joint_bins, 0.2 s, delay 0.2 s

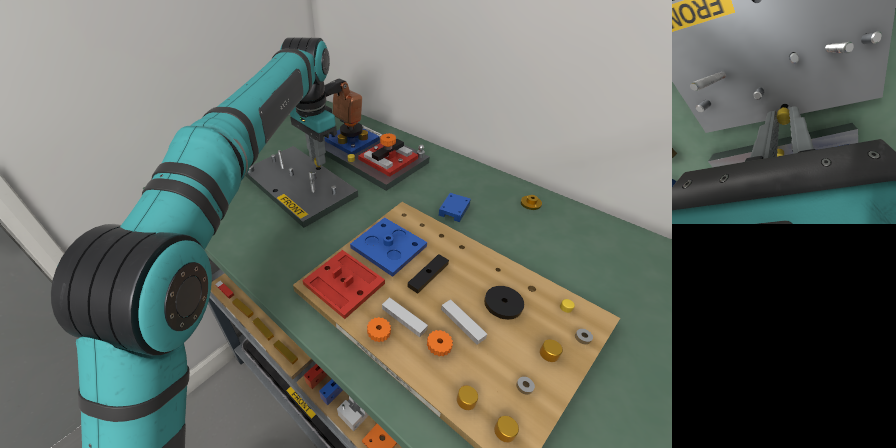R joints -39 29 63 0 87 37, 742 561 50, 0 0 -100, -5 100 0, 16. Camera 359 -126 560, 38 63 -68, 81 -58 -8

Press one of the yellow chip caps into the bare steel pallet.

128 128 128 128 128 128 1
